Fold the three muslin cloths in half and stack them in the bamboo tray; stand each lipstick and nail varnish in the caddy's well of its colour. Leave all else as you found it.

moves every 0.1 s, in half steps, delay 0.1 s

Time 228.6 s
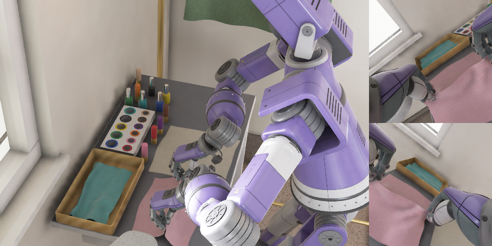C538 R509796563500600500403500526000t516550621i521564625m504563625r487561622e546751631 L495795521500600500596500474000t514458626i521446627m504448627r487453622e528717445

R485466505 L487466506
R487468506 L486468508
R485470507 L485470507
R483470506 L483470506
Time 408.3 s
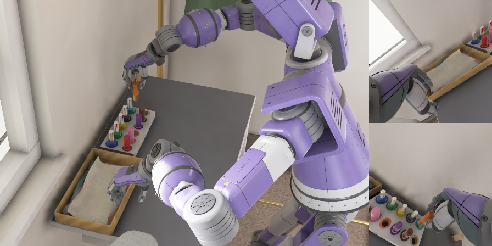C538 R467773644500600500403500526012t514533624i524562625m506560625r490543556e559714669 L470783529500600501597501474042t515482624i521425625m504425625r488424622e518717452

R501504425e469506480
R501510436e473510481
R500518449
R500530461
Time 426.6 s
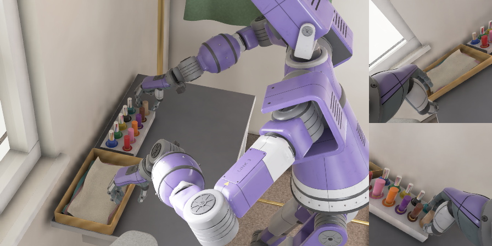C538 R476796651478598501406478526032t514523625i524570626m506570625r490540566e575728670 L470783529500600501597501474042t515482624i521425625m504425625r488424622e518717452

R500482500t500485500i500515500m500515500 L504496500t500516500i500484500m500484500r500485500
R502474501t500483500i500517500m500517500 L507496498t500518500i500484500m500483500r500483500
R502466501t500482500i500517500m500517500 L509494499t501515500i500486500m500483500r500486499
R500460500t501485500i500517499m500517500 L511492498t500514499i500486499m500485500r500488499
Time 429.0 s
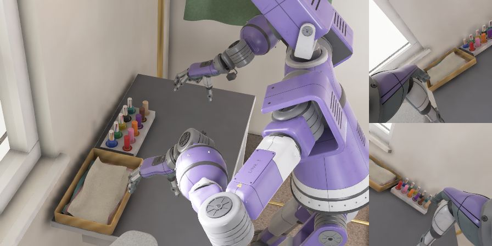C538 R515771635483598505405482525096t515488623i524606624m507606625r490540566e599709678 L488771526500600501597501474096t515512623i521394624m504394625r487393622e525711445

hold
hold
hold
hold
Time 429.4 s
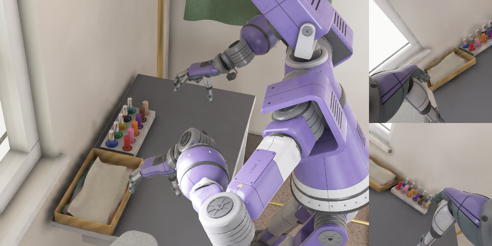C538 R515771635483598505405482525096t515488623i524606624m507606625r490540566e599709678 L488771526500600501597501474096t515512623i521394624m504394625r487393622e526711445

hold
hold
hold
hold
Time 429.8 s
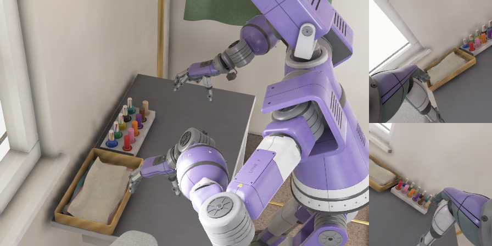C538 R515771635483598505405482525096t515488623i524606624m507606625r490540566e599709678 L488771526500600501597501474096t515512623i521394624m504394625r487393622e526711445

hold
hold
hold
hold
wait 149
done
